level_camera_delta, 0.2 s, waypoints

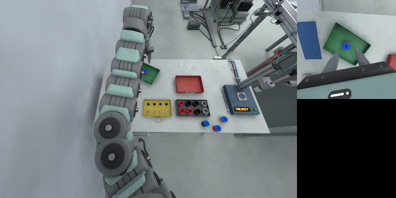R -27 562 501, 0 100 1, 96 0 27, 54. Base. Camera 1495, 0 93 36, 100 0 0

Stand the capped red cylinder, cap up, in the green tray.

R500499499499500500500 B500500500
